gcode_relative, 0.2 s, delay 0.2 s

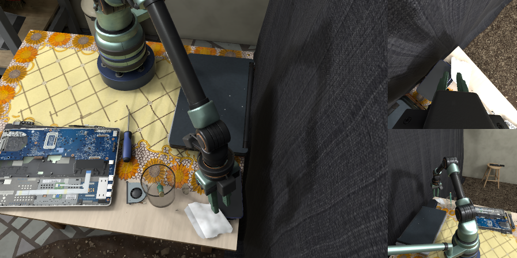R 538 -61 73, 20 -2 -98, -6 -100 1, 20. Camera 721 -254 802, -44 30 -85, 59 81 -2

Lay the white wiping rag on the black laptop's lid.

G91 G1 X-0.1 Y-1.4 Z-15.2
